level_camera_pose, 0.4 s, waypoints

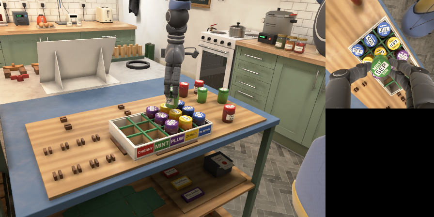R 53 342 888, 0 100 0, -13 0 -99, 40, tips 0 -31 176, 15 32 178, -15 31 178. Base. Camera 525, 2 43 90, 100 -5 0
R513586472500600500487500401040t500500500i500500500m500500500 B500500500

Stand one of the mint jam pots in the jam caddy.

R483588467500600500481500402025t500521493i500482495m500483495
